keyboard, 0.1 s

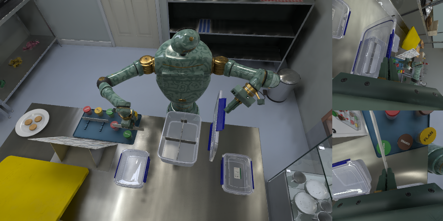R -288 1035 610, -1 100 0, 19 0 98, 2. L 246 778 533, -68 64 -35, -71 -69 13, 2. Base. Camera 1204, -5 82 57, 100 7 0

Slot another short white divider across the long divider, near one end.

R> d24 s9 x2 L> x2
